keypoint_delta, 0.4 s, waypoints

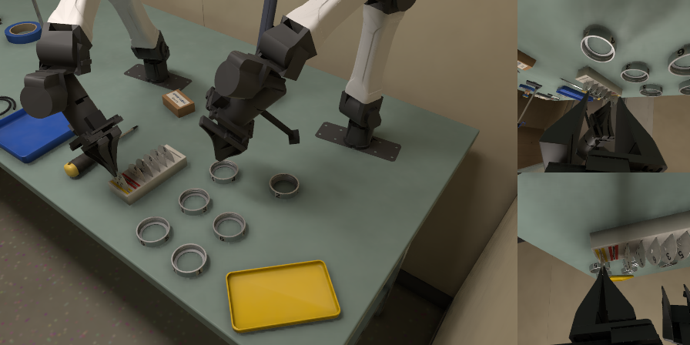R -285 606 636, 52 76 -40, 63 -2 77, 0. L -64 564 663, -67 73 13, -8 10 -99, 46. Camera 667, 1 69 73, 100 -1 0

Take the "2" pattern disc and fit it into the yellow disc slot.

R501515503497498495498498494 L500500500
